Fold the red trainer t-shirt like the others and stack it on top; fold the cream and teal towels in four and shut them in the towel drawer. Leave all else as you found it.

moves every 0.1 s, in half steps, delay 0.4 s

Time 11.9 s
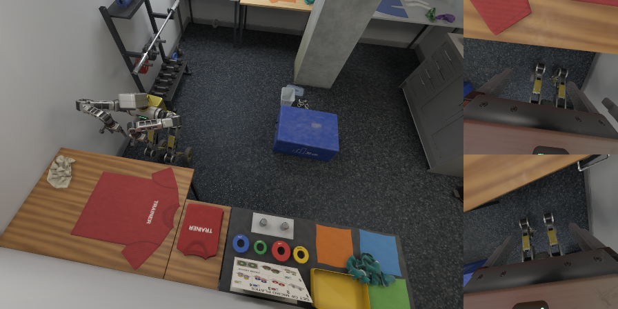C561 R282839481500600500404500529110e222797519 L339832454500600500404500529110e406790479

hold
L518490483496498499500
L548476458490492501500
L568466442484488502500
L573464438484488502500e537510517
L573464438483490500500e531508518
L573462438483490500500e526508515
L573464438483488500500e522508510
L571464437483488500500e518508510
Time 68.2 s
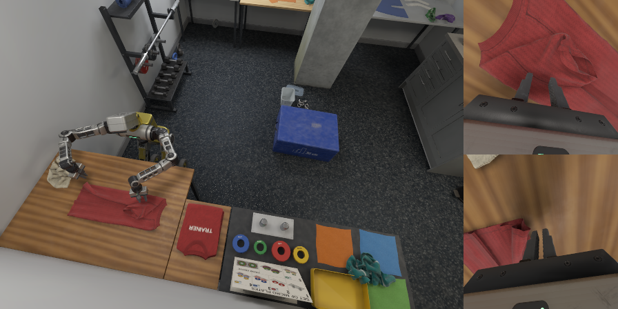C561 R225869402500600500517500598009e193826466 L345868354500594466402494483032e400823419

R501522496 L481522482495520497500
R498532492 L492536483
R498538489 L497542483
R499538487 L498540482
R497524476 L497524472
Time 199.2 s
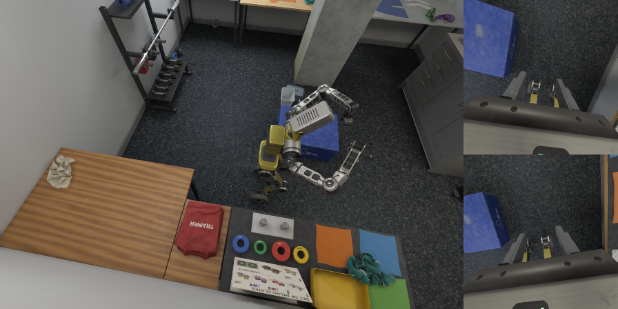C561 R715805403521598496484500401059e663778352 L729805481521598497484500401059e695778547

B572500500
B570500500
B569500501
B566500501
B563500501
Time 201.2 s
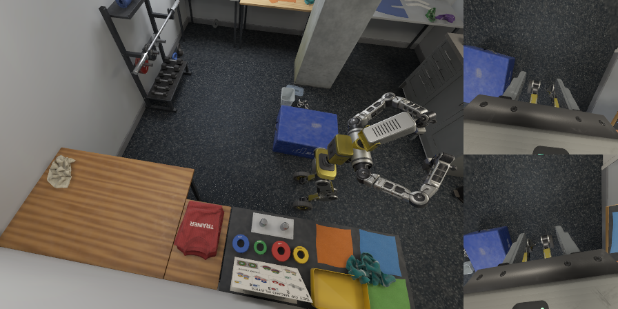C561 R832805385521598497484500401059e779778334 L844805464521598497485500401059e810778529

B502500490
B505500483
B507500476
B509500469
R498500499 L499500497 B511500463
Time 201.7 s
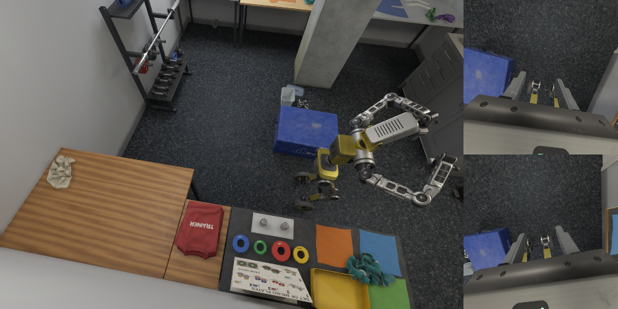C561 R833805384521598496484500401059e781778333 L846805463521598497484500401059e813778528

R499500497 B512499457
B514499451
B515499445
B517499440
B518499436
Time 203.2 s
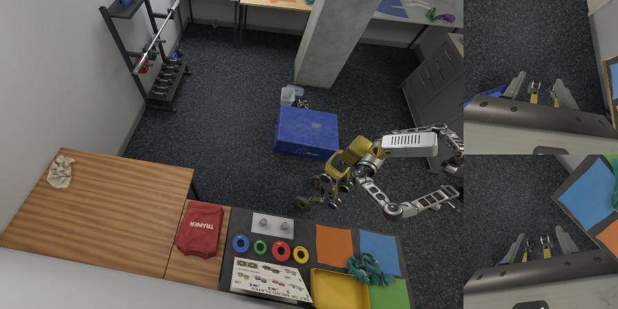C561 R802805325515598485428500430059e733778316 L860805381515598485428500431059e870778457

B523499417
B522499419
B522498421
B521498424
L500500500 B520499428
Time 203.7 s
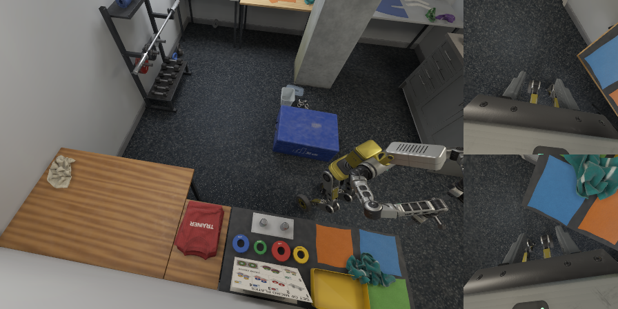C561 R772805304509598481409500459059e700778320 L844805337509598481409500460059e880778401

B519499432
B518499435
B517499440
B515499445
R502500501 B514499451
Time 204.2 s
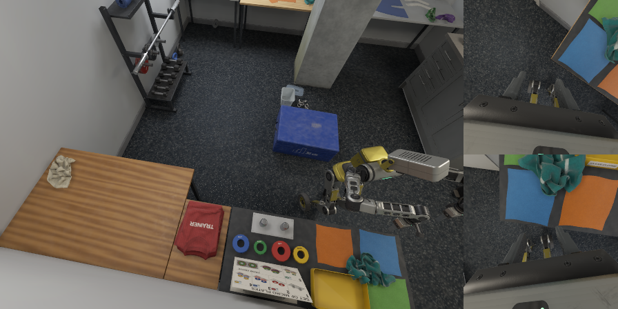C561 R745805297503598479401500484059e682778329 L824805309504598479401500484059e876778366

B512500456
L502500501 B511500462
B509500469
B507500476
R503500499 B505500482
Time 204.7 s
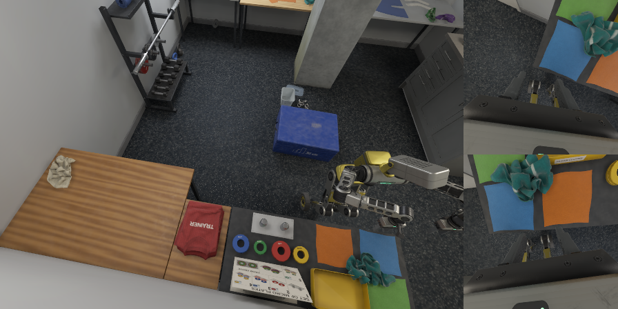C561 R723805296499598479400500505059e667778341 L802805291499598479400500506059e865778334

L502500501500498500500 B503500489
B501500495
hold
hold
hold
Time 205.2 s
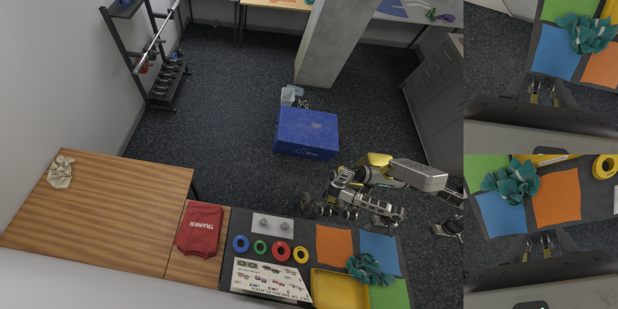C561 R713805297497598479401500515059e661778348 L792805285497598479401500515059e857778319

hold
B504500500
B517500500
B532500500
B542500499
B541500499
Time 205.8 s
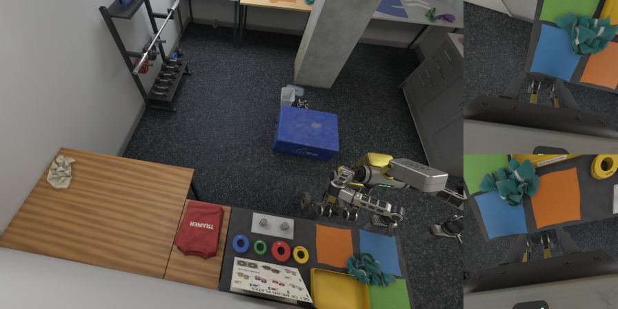C561 R712805297497598479401500515059e661778348 L791805285497598479401500515059e856778318

B531500500
hold
hold
hold
hold
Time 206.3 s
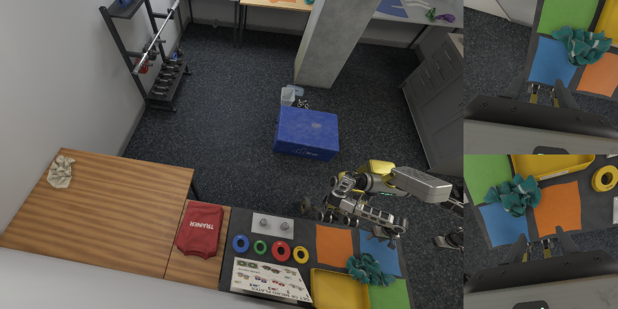C561 R710805279497598479401500516059e658778330 L788805266497598480401500515059e853778299

hold
hold
hold
hold
hold
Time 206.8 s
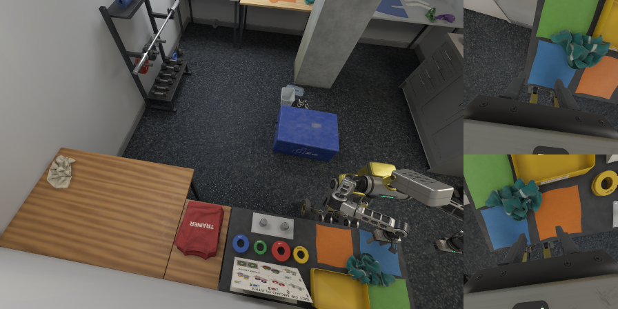C561 R710805278497598479401500515059e658778330 L788805266497598479401500515059e853778299

R507514497502514497500 L497514491502490501500
R512528496504530493500 L491528482505478503500
R514534493504534493500 L487534477507474504500
R514532493504534493500 L487532477507474504500
R516532494504534493500 L488532478505474503500
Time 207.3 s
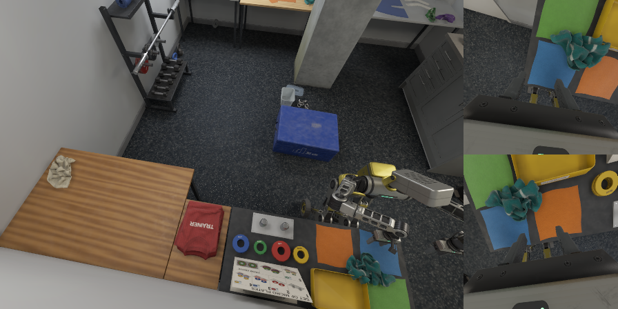C561 R710805278497598479401500517059e658778329 L788805265497598479401500514059e853778299

R516534494506534492497 L490532476505474503497
R516532494506534492500 L488534478507474504497
R515532496504534493500 L490532479507474504500
R516532494504534493500 L490532479505474503500
R516532494504534493500e508502491 L488532478505474503500
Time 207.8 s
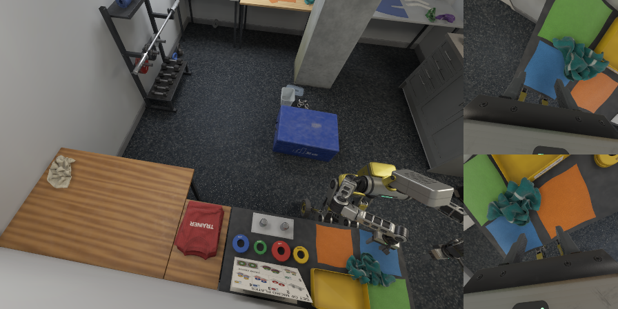C561 R714814276497599485412505547059e660780326 L785814259498599485401497490059e850780296

R514532493506534492500 L488534478507474504500
R514532493506534492500 L488532478506474506500
R516534494504536493500 L488532478505474503500
R516532494504536493497 L488532478505474503497
R516532494504534493500 L488532478505474503500
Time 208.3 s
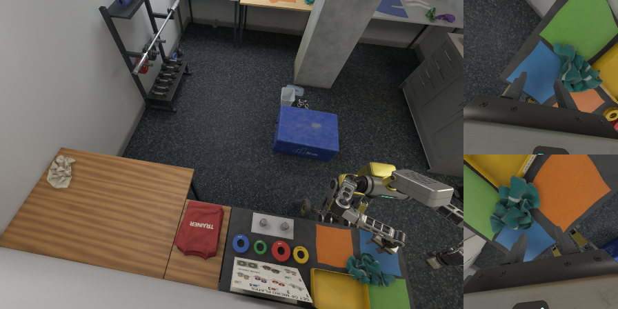C561 R718824274500600491435507575056e662782323 L782824253498600491407494463056e845785292

R514532493504534493500 L488532478507474504500
R514532493506534492500 L487532477507474504500e482510490
R517532492506534492500 L487532477505474503500e481506492
R517532492504534493500 L487532479505474503500e484512492
R516532494504534493497 L488532478504474505500
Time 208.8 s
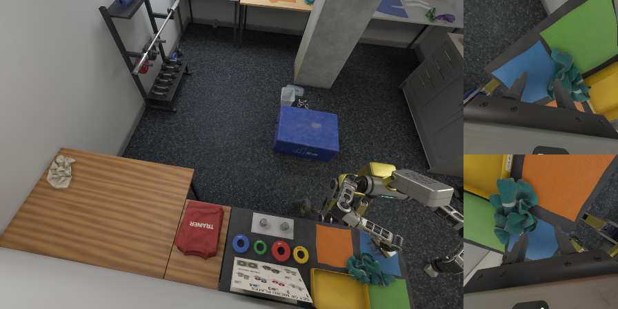C561 R723833272504600494463507593053e664785319 L779833246496600496420494441053e840789288

R516532494504534493500 L488532478504476505500
R516532494504534493500 L488532478507474504497
R517532492506534492500 L487532477507474504500
R516530491504532493500 L488530478505476503500
R508518496502520497500 L492518487503486502500
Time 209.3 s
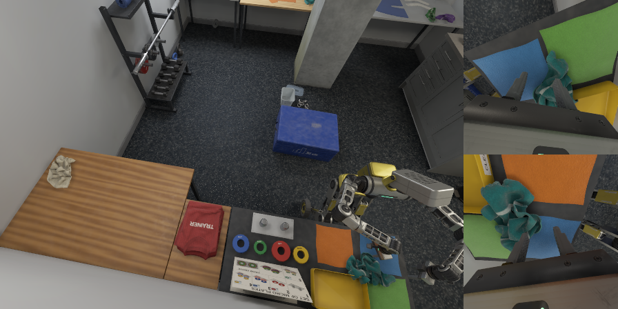C561 R727842270510599497495503600050e665789317 L775842240492600499437495423053e836793286

R503506499501506498500
hold
hold
hold
hold
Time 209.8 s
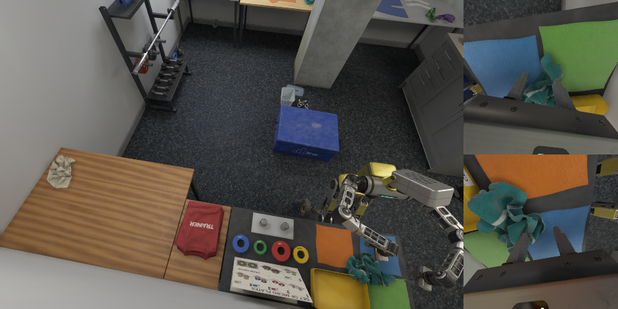C561 R730848269513599498518500598050e666791315 L773848236490599502450497413050e831796284

R503514502488502504495e498490506 L499514497498494499503
R507532504476502508489 L497528493499490497504
R510538507470502509500 L497534491501490498500
R511536505470504509494 L495532489501490498500
R509536504470504509500 L497532491501488498500
R510536507470502509495 L497532491499488497504
R510536507470502509500 L497532491499490497500
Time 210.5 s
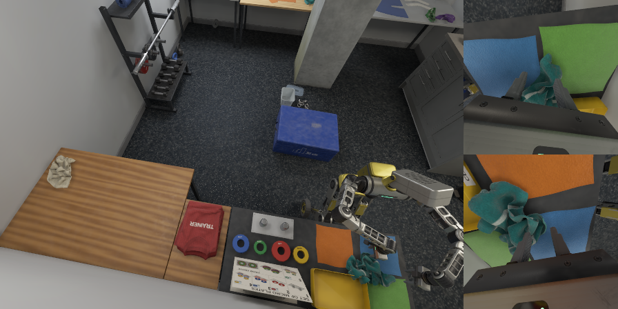C561 R731852270510599486518512598039e665790316 L772851235491600502454497411054e830798283

R510536507471502507494 L496532492499490497500
R510534507471504507500 L497532491501488498500
R508530506473504508500 L497530491500488500500
R506518502482502505500 L498518496
R502506501 L500506500500498500503
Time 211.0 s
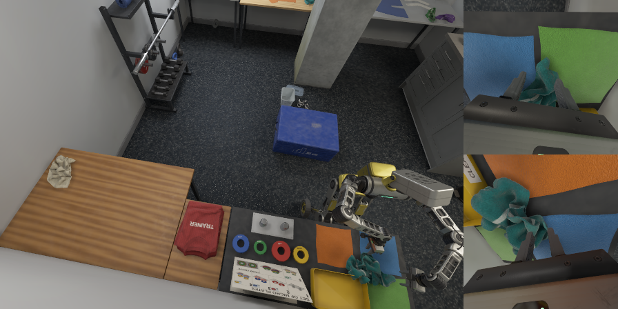C561 R734861271502592461518538591028e667790315 L771859233492600501463498407058e828802282

hold
R500500500
hold
hold
hold
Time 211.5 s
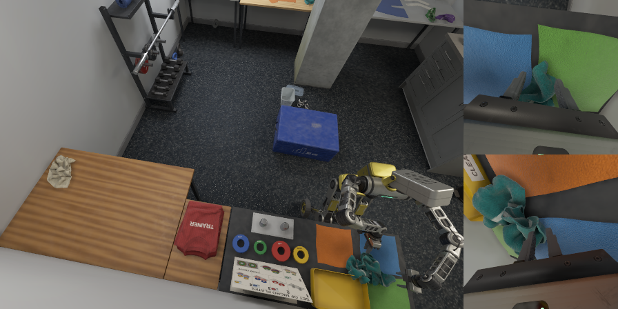C561 R735867272497583445518555582022e672792311 L771865231493600501470499405058e826805282

hold
R499508494 L500510500
R498514492e505502496 L500522500
R498518489 L503528499
R498516489 L503526499
R498518492 L503526499
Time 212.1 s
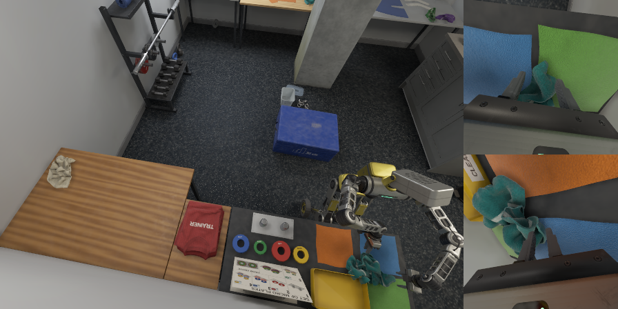C561 R735868272497583445518555582022e672793311 L771866231493600501470499405061e826805282

R498518489 L502526501
R498518489 L502524501
R498516492 L502524501501502498500
R499508494 L501514498
hold
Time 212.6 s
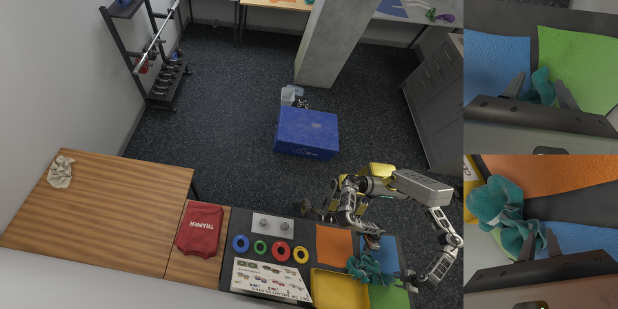C561 R735872269497584445518555582022e673794310 L771872231493600501470499405061e826808281

L500500500
R500500500500500500492 L499500502500500500479
L500500500
hold
hold
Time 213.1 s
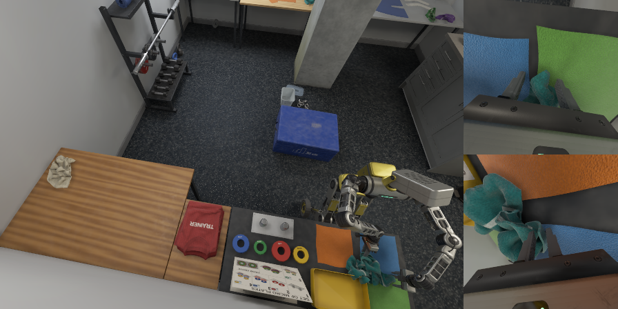C561 R735875268497584445518555582022e673797309 L772876231494600502469499405061e825810281

R502500501500500500494 L500500500500500500479
hold
hold
hold
hold
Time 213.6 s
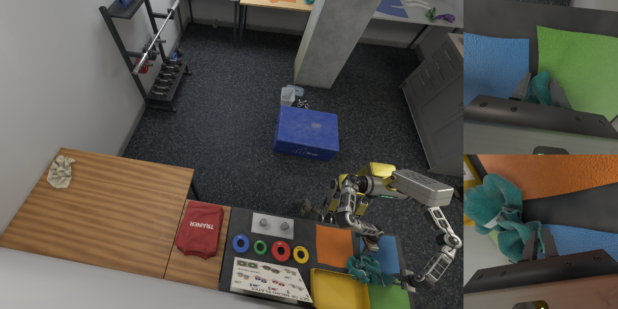C561 R735875268497583445518555582005e673797309 L772876231494600502469500405025e825810281

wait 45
R500500500500500500495 L500500500499500502491
L500500500499500502491
L500500500500500500493
L500500500500500500495
hold
hold
hold
